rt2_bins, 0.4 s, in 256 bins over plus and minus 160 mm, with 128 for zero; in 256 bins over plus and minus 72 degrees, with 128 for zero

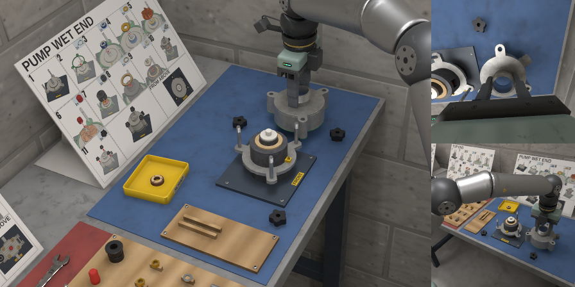R 511 -402 954, 0 0 -100, -1 -100 0, 45. Camera 71 607 1714, 43 -65 -62, -87 -49 -8

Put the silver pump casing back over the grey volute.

0 127 147 183 128 128 128 174
